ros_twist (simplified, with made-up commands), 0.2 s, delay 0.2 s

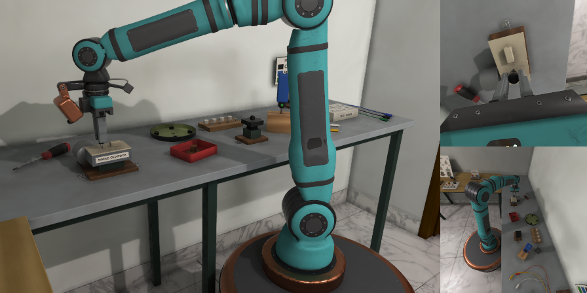R 397 502 106, 0 0 -100, -100 0 0, 21. Camera -589 780 435, 77 -54 -34, -56 -83 2

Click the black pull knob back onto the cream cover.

twist: {linear: {x: -0.001, y: 0.001, z: -0.022}, angular: {x: 0.00, y: 0.00, z: 0.00}}
gripper: {position: 0.000}
